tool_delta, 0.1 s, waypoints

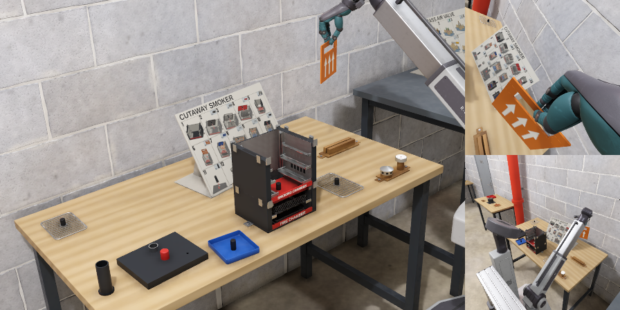R 308 532 2089, -6 100 2, -97 -7 22, 0, tips 16 40 121, 20 56 121, 4 52 123, -13 49 120, -28 50 106. Base. Camera 959, -2 41 91, 100 6 0

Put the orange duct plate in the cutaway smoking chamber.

R500500499500500500500t503522488i500487495m501492496r500500500 B496511496
